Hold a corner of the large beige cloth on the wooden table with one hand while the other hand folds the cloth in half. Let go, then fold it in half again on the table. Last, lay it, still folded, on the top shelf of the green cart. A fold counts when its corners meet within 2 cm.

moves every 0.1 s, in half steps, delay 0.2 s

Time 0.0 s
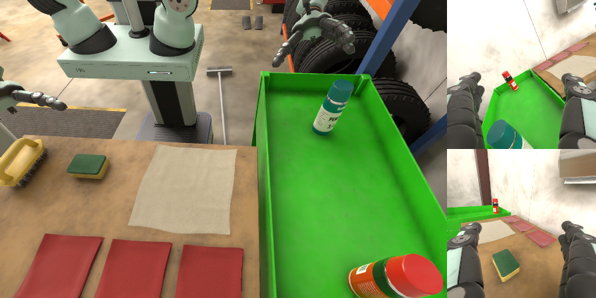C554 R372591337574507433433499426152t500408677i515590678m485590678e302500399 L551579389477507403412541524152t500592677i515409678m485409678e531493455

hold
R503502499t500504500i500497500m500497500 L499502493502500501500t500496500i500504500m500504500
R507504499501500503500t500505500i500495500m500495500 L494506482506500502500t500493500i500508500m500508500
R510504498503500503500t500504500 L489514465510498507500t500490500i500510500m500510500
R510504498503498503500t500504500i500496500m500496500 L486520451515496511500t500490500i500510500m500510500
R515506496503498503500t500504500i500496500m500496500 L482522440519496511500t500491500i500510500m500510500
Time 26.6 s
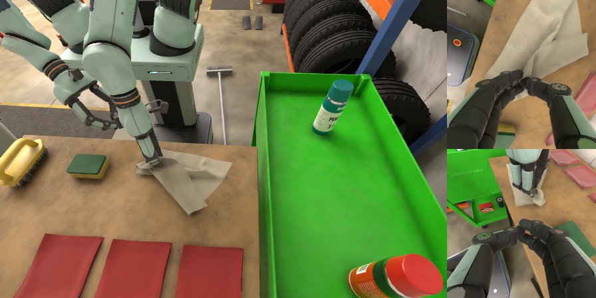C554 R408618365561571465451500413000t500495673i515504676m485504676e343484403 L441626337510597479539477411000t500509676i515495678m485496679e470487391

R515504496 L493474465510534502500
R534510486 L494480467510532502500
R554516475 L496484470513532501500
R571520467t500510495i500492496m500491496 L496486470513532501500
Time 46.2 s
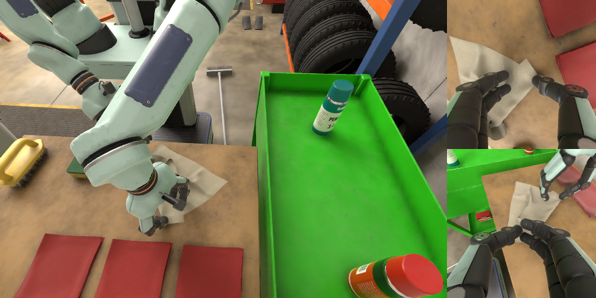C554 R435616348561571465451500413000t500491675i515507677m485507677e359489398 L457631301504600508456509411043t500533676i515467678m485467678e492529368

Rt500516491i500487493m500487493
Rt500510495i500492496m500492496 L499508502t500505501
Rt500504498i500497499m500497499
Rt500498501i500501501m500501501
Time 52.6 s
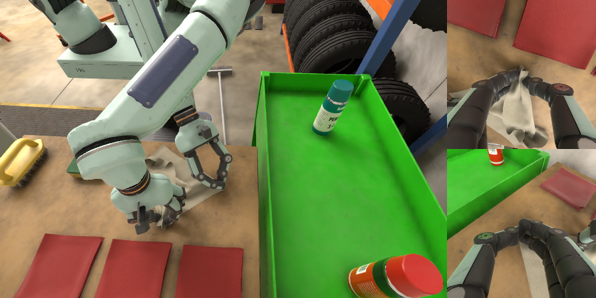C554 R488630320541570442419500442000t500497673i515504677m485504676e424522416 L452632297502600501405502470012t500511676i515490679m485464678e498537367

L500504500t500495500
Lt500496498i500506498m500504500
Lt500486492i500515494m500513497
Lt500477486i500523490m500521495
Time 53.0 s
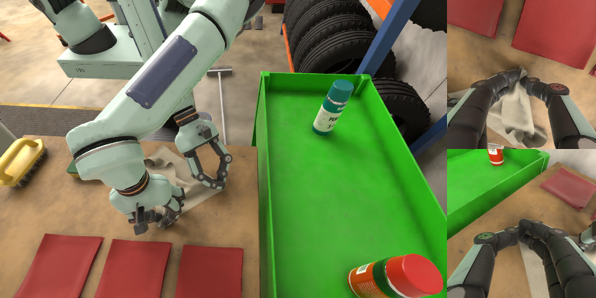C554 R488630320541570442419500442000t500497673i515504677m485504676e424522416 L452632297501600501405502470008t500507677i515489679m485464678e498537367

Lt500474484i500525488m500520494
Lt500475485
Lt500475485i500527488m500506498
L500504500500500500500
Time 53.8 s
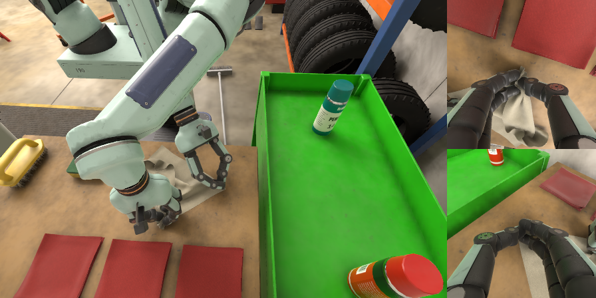C554 R488630320541570442419500442000t500497673i515504677m485504676e424522416 L452632297502600500405502470000t500503675i515489678m485485673e498537367

L501500498
L501496498t500475485
L501488498
L500480500m500504499
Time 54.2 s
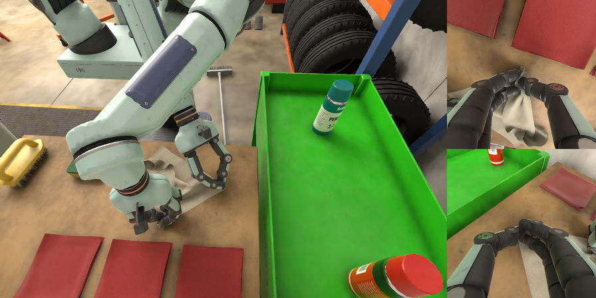C554 R488630320541570442419500442000t500497673i515504677m485504676e424522416 L452632297502600500405502470000t500503675i515489679m485485673e497537367

L503476499499498502500t500475485i500528487
R499514502 L505476498497496503500
R495504507 L515478496493488506500
R491490511 L522480494490482509500
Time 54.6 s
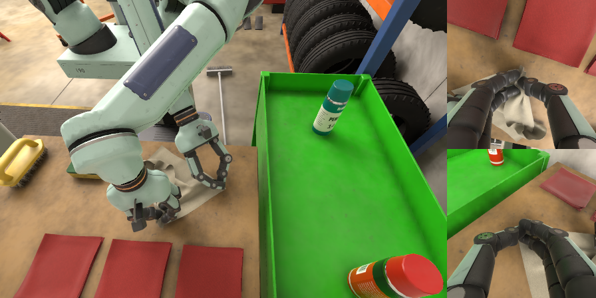C554 R488630320541570442419500442000t500497673i515504677m485504676e424522416 L452627297501600500405501469000t500503675i515488679m485485673e498534368

R482472516 L529482493486478512500m500505499
R473454523500498500500 L528484495486476513500
R454458532500494500500 L522486494486480512500i500529487
R437470540500490500500e477440527 L514492497491486507500t500474484e529494519
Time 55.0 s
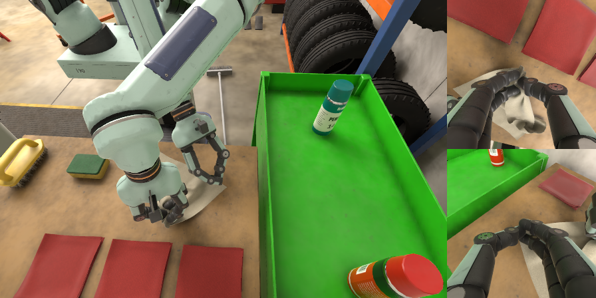C554 R486626322542571443419500441000t500497673i515504677m485504677e423519418 L457623295495599491410492457000t500503675i515488679m485485673e504530373

R424480550502486501500t500517490i500484492m500484492e476444527 L507496499
R416482553502484501500t500512493i500489494m500489494e472446525 L503500499499498502500m500505498
R413486556500482500500t500507496i500493497m500493497e468450519
R412486554500482500500t500502498i500496498m500497498e463452510
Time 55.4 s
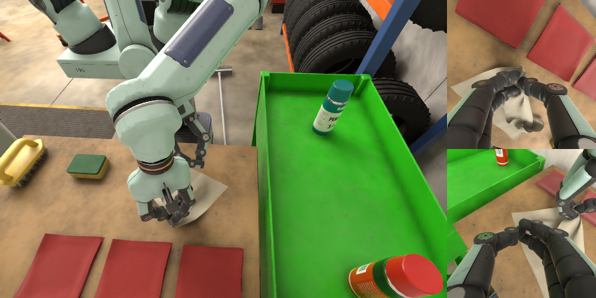C554 R474620330545570445423500436000t500497673i515504677m485504677e419507425 L460622295492599485415486450000t500503675i515489679m485485674e510528377

R412488554502482501500t500497500i500501500m500501500
R412490554502482501500t500496501i500502501m500503501
R408494548502482501500i500502501
R404498541502482501500t500497501
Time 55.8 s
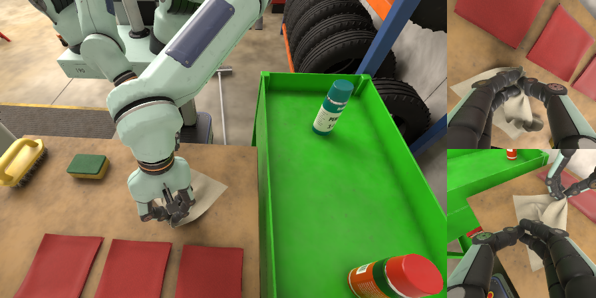C554 R454616343552570452433500426000t500494674i515505677m485505677e412497428 L460622295491599485415485450000t500503675i515489679m485485674e510528377

R400502535500484500500i500501500
R399506533500484500500
R402508530502484501500t500507497i500494497m500494497
R408506528502484501500t500517491i500486493m500486493
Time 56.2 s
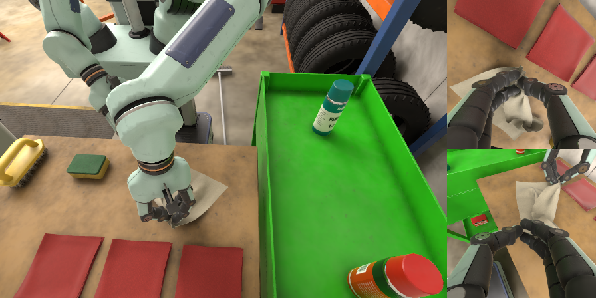C554 R433616352558570458442499419000t500492674i515507678m485507678e403490425 L460622295491599485415485450000t500503675i515489679m485485674e510528377

R425504522502488501500t500523487i500482490m500481490
R450504515502492501500t500515492i500487494m500487494
R475504507t500509496i500493497m500492497
R490502502500498500500t500503499i500497499m500497499
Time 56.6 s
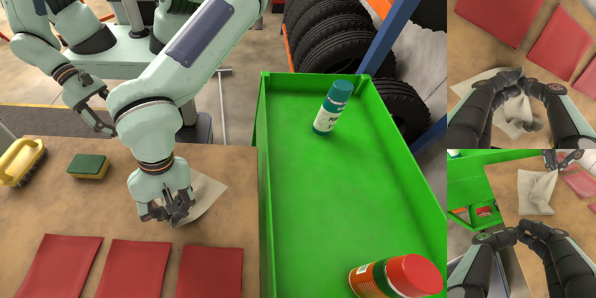C554 R417617357561571464449500414000t500496673i515504676m485504676e390487416 L460622295491599485415485450000t500503675i515489679m485485674e510528377

Rt500497501i500502501m500501501
Rt500496501i500503501m500503501
Rm500502501
hold
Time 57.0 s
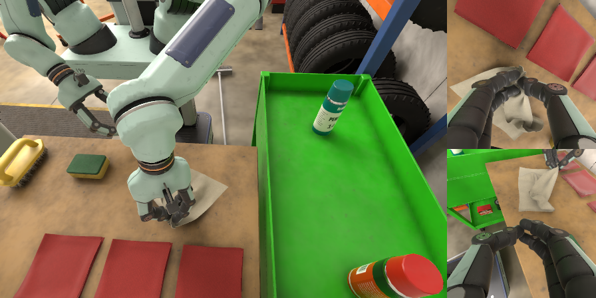C554 R414617358561571465451500413000t500493674i515506677m485505677e387486414 L460622295491599485415485450000t500503675i515489679m485485674e510528377

Rt500501500i500498500m500499500
Rt500512494i500489495m500490495 L497500501
Rt500522488i500482491m500482491
Rt500522488i500482491m500482491
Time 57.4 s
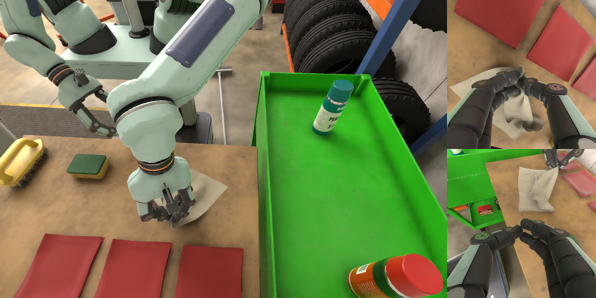C554 R414617358561571465451500413000t500492674i515506678m485506678e387486414 L460622295491599485415485450000t500503675i515489679m485485674e510528377

Rt500515492i500488494m500488494
Rt500508496i500493497m500493497
Rt500503499i500497499m500497499
Rt500497501i500502501m500502501
